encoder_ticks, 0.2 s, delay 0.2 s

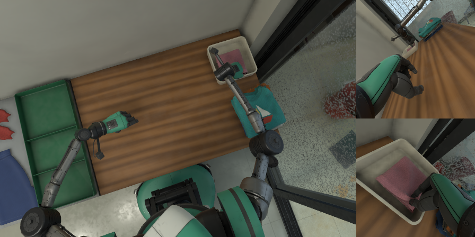R joints 56 46 -47 68 29 -87 95, 594 -451 38, 6 12 -99, 16 -98 -10, 0, tips 15 35 125, 17 51 125, 7 45 64, -10 42 57, -22 41 53. L joints 68 50 -77 92 129 -44 -76, 498 61 94, 9 -40 -91, -5 91 -41, 21, tips 15 -21 125, 15 -72 125, 6 -43 75, -10 -40 66, -22 -39 60. Torso joints 248. Base. Camera 284 -84 1164, 16 -6 -99, -32 -95 0
2686,2566,1516,2819,2382,1057,3127,0,15,35,125,17,51,125,7,45,64,-10,42,57,-22,41,53,2824,2620,1167,3096,3516,1543,1181,21,15,-21,125,15,-72,125,6,-43,75,-10,-40,66,-22,-39,60,248,0,0,2048

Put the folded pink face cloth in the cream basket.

2689,2562,1535,2790,2417,1066,3100,0,16,47,122,18,42,123,7,45,65,-10,42,57,-21,41,53,2824,2620,1167,3096,3516,1543,1182,22,15,-21,125,15,-72,125,6,-43,75,-10,-40,66,-21,-39,59,248,0,0,2048
